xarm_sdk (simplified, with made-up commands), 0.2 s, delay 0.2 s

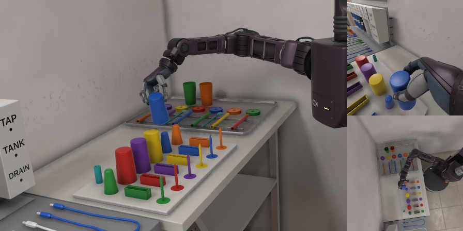R 537 -313 178, 9 54 -84, 96 -27 -7, 43, tips 13 7 105, 20 63 105, 6 64 106, -8 34 48, -18 34 43. Base. Camera 734 1110 555, -17 -94 -29, -98 20 -9
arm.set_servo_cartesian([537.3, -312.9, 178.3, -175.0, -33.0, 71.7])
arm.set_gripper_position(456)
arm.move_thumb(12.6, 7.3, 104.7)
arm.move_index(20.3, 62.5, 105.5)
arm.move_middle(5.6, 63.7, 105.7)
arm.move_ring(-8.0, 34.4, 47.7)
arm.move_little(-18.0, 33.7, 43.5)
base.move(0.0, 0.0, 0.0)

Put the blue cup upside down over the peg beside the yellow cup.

arm.set_servo_cartesian([528.1, -280.1, 177.5, -178.2, -49.2, 77.6])
arm.set_gripper_position(301)
arm.move_thumb(13.7, 20.8, 103.7)
arm.move_index(18.9, 56.2, 104.3)
arm.move_middle(5.2, 56.3, 104.0)
arm.move_ring(-8.1, 34.5, 47.4)
arm.move_little(-17.7, 33.7, 43.5)
base.move(0.0, -0.1, 0.0)
